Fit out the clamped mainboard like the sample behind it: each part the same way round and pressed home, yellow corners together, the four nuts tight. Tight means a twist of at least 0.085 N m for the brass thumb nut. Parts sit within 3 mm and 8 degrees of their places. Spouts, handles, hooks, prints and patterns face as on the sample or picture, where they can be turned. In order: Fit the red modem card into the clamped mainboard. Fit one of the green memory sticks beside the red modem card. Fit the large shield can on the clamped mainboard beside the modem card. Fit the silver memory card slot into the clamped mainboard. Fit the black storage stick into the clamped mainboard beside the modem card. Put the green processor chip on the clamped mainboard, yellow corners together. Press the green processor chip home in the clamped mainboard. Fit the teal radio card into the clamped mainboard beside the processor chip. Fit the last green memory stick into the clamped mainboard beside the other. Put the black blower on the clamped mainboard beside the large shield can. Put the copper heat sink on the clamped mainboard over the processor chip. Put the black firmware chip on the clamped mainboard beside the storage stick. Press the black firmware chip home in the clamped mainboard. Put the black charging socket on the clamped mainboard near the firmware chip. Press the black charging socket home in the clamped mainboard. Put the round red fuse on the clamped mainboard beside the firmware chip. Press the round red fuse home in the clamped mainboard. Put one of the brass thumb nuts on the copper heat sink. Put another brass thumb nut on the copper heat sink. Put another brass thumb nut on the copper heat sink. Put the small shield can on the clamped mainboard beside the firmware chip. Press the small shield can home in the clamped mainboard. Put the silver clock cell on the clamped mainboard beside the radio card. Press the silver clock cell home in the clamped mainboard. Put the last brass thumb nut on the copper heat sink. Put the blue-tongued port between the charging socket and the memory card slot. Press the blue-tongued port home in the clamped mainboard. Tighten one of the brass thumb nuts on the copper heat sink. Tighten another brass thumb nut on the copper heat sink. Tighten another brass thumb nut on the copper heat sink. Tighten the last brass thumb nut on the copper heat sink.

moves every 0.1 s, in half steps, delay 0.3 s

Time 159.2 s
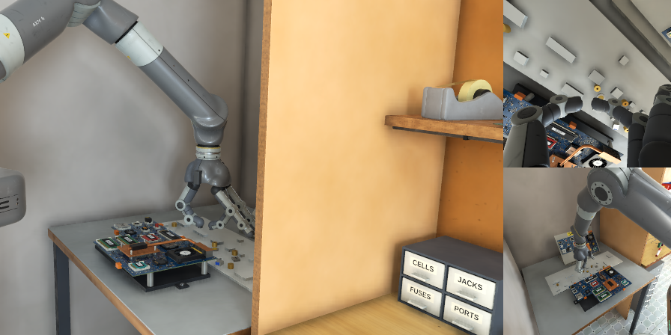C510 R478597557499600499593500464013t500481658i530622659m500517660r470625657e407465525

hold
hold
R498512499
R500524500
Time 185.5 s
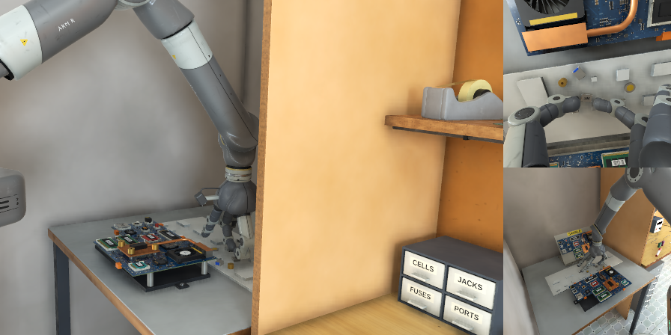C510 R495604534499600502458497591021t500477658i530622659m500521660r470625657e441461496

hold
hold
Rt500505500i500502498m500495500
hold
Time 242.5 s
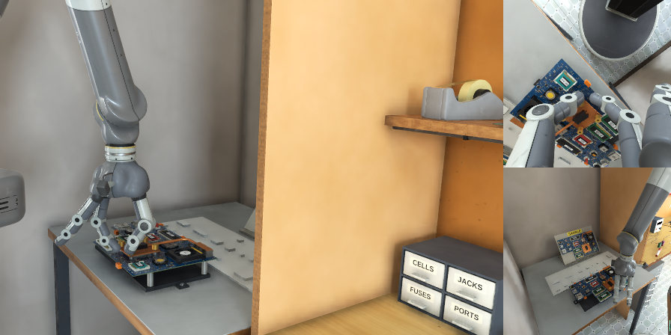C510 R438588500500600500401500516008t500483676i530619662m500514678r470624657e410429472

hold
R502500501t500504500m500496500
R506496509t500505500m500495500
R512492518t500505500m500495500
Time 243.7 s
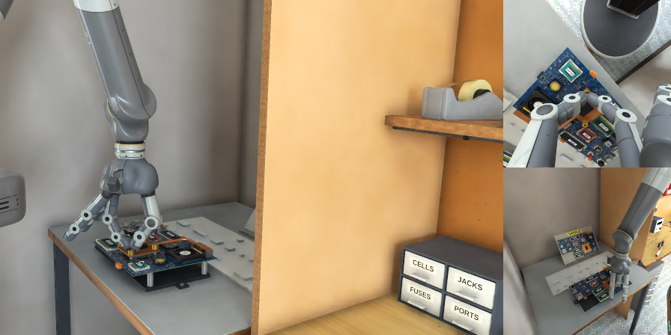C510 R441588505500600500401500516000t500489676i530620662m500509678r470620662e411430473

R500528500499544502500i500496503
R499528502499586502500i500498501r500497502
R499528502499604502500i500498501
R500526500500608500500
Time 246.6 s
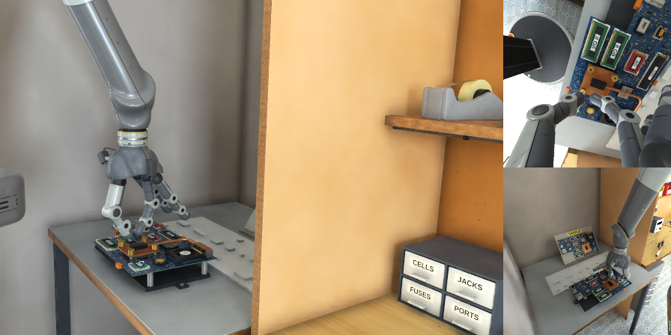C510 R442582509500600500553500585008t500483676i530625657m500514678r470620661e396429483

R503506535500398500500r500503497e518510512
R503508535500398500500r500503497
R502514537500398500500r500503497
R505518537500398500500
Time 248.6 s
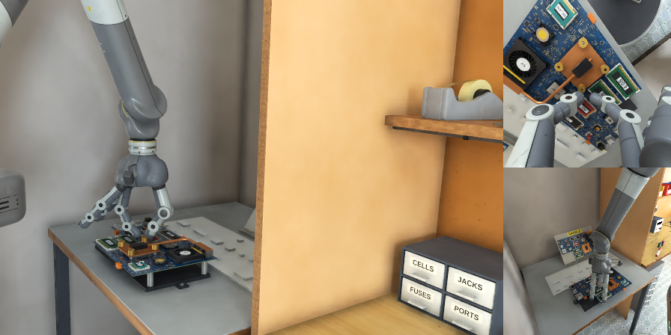C510 R443589526501600501401501515010t500481676i530625657m500515678r470624658e410434486

R519504555t500498501
R494504553t500497502e491512532
R470504521m500492498
R467498474m500498500
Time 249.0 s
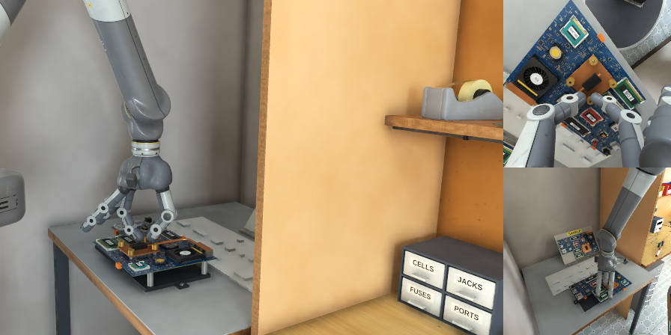C510 R446589522500600500401500516009t500486674i530625657m500519679r470624658e413435485

R482498443m500499500
R510504447
R528508475t500504499
R532504523
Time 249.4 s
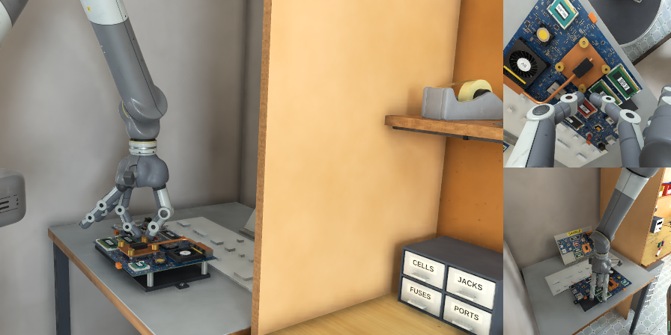C510 R443589527501600500401501515009t500482676i530625657m500514678r470624658e410435488

R521502552
R494502549t500496501
R468502520m500492497
R467498474m500498499
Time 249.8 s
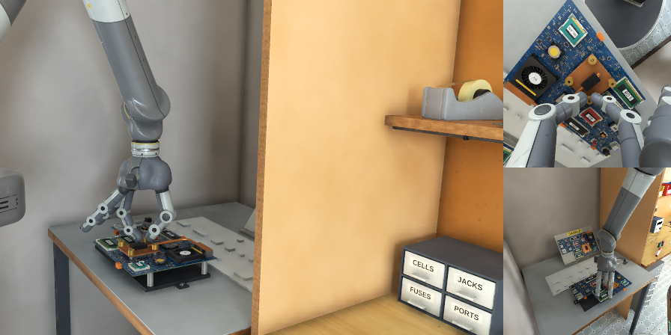C510 R446590522500600500401500516009t500487675i530625657m500519680r470624658e412435486

R484498444
R512502445
R529508474
R531504525t500501501
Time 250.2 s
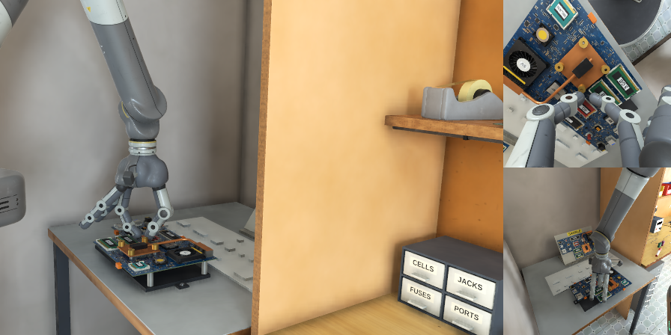C510 R443589527501600500401501515008t500483676i530625657m500514678r470624658e410435488

R519504555t500497502
R496504554m500497500
R470506521m500495499
R467500474
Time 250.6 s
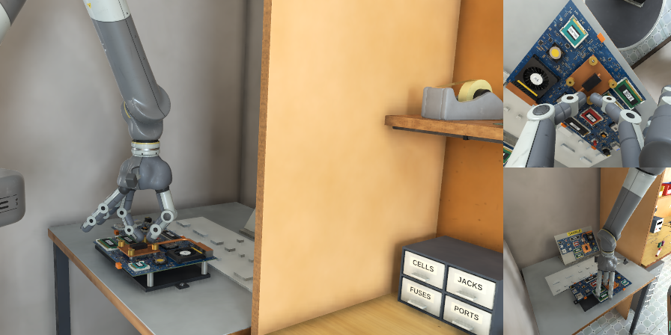C510 R446589521500600500401500516008t500486674i530625657m500517678r470624658e412435485

R484498444
R510502447e503492481
R527508472
R531504522t500501500
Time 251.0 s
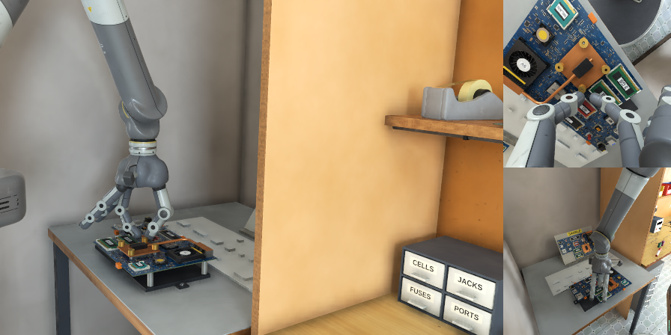C510 R443589527501600500401501515009t500482676i530625657m500515678r470624658e411435487

R521502552t500496501
R496500550t500496501
R470502521m500493498
R466498475m500498500
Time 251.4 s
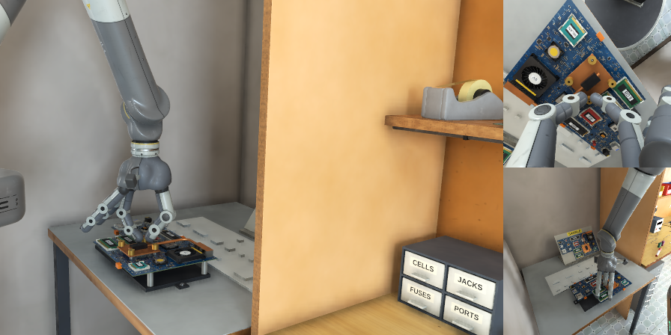C510 R446590522500600500401500516008t500487675i530625657m500518679r470624658e412435486

R484498444
R512502445
R531510475
R535504527
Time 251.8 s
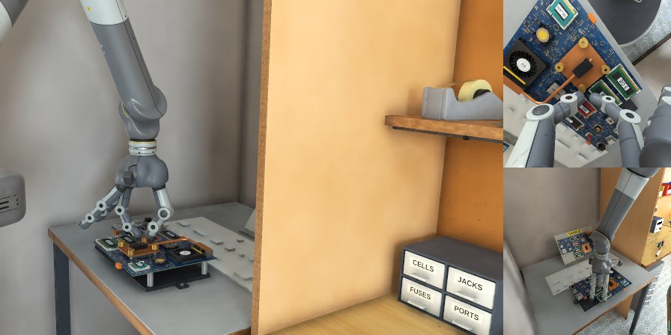C510 R442589527501600500401501516008t500483676i530625657m500514678r470624658e410435488

R519504555
R494504553t500496503
R471504522t500499501m500494498
R467498474m500498499
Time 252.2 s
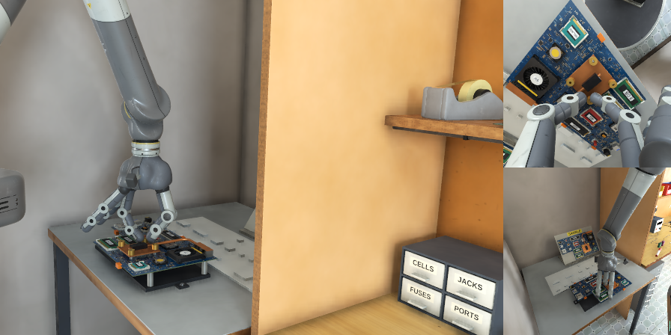C510 R446589521500600499401500516008t500486674i530625657m500518679r470624658e412435485

R482498443
R510502447
R530508476t500503499m500501500
R533504526e514514519
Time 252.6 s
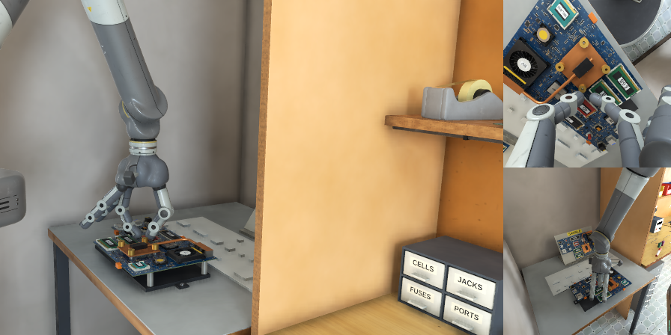C510 R443589527501600500401501516009t500482677i530625657m500514678r470624658e410435487

R520502554
R495502552t500496501m500496499
R470504521t500498501m500494499
R467500474m500498500
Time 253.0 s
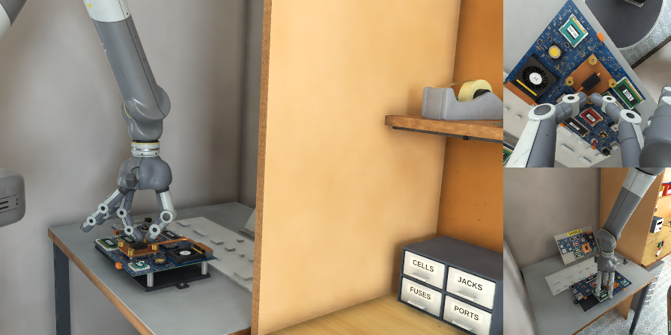C510 R446589522500600500401500516008t500487674i530625657m500518679r470624658e412435486

R482498443
R510502447
R530508476
R533504526
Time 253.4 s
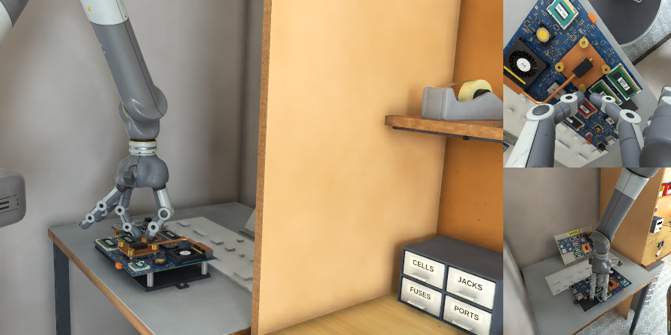C510 R443590527501600500401501516009t500483676i530625657m500514678r470624658e410435488

R520502554
R496500550t500496501
R471502519m500493498
R467498474t500499500m500498499
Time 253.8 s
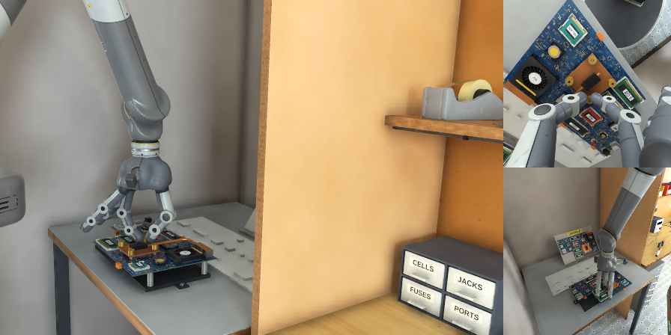C510 R446590522500600500401500516009t500487675i530625657m500519679r470624658e412435486

R484498444
R510502447
R530508476t500501500m500501500
R533504526
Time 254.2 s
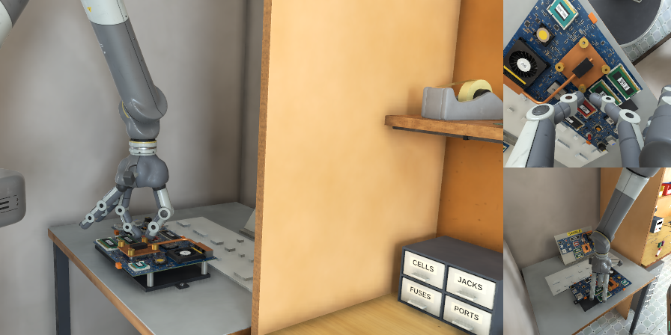C510 R443589527501600500401501516008t500482676i530625657m500514678r470624658e410435487

R520502554e504516534
R495502552t500496502
R470504521t500498501m500494499
R467498474m500498500
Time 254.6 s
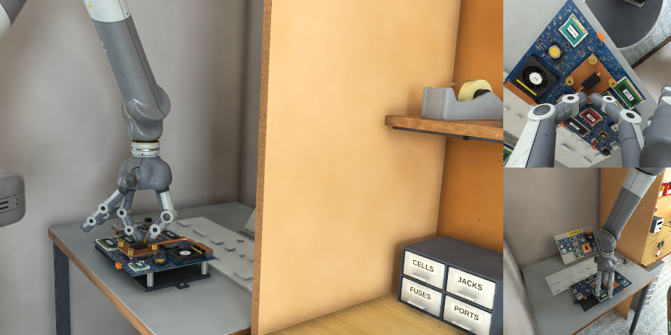C510 R446589523499600500401500516011t500485675i530625657m500520679r470624658e413436487

R484496444
R512502448t500501500
R531508477t500501500
R533504526
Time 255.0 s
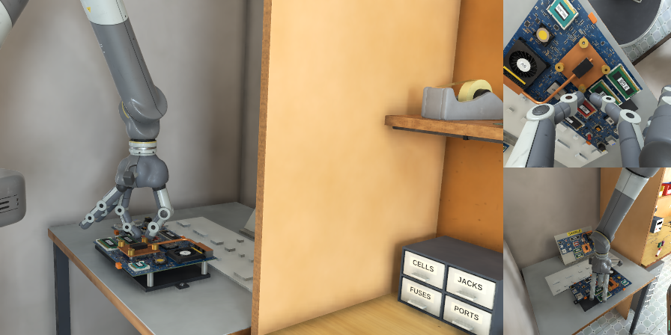C510 R442589527501600500401501516009t500482676i530625657m500514678r470624658e410435488

R523502553t500495502
R514502548t500495502m500496499
R507504519t500498501m500494498
Rt500499500m500498499
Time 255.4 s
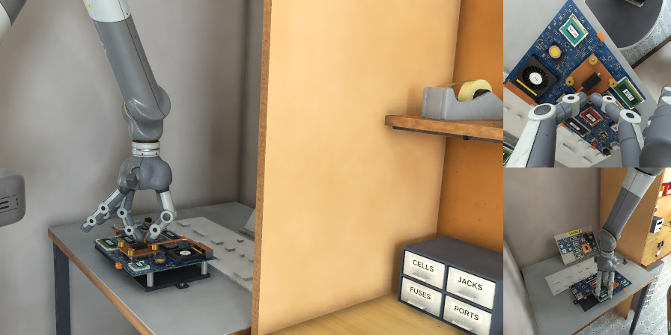C510 R446589522499600500401500516008t500487674i530625657m500518679r470624658e412435486

hold
R496500502
R481500504
R464500500
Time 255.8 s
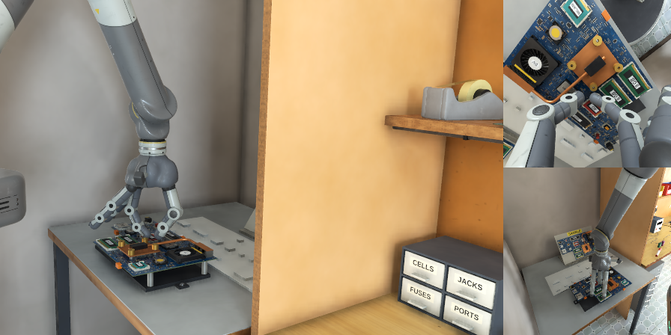C510 R448590528500600500401500516008t500483676i530625657m500514678r470624658e413437489

R465500473
R484500444
R512500448t500501500
R530508476
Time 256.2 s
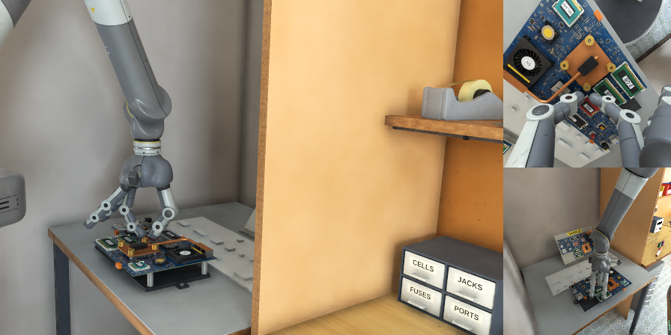C510 R444590528500600500401500516008t500483676i530625657m500514678r470624658e411436489

R535504527
R520504554t500496502
R493502551t500496502
R468506520t500498501
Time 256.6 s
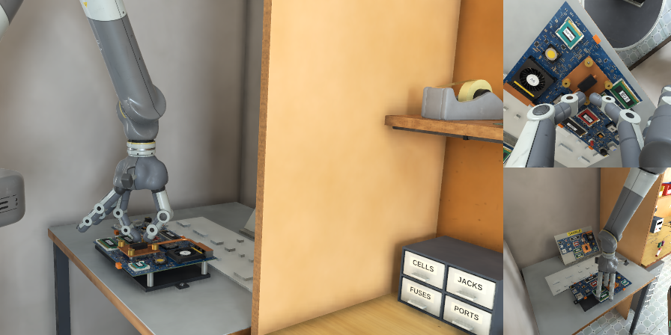C510 R445589520500600500401500516004t500487674i530625657m500514678r470624658e412434484

R467500474t500499500
R485498442e487484475
R512502448
R531508477
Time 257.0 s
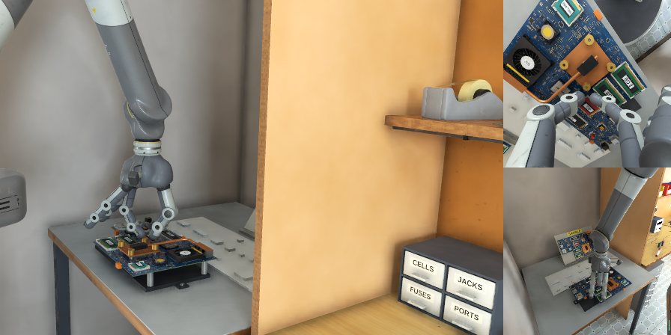C510 R444590528500600499401500516008t500483676i530625657m500515678r470624658e411436489

R535504527
R520502554
R493502551t500496502
R468504520
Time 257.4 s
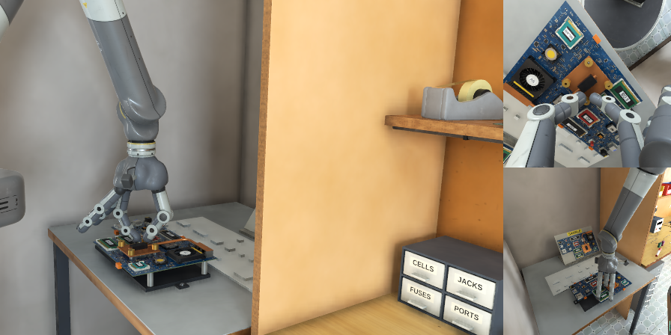C510 R445589520500600500401500516004t500488674i530625657m500514678r470624658e411434485

R467498474t500499500
R484498444
R512502448t500501500
R534508477
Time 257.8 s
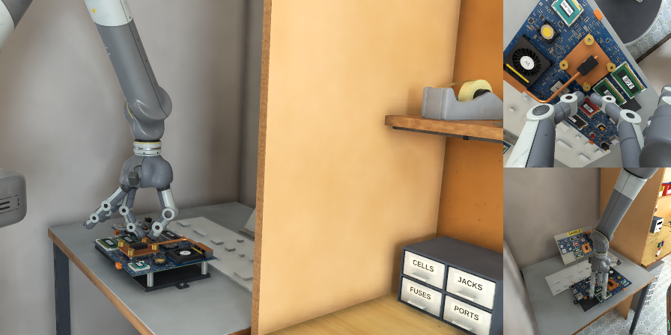C510 R444590528500600499401500516008t500483676i530625657m500515678r470624658e411436489

R535504527
R523500553t500494502
R517494551t500494502
R507494522t500498501
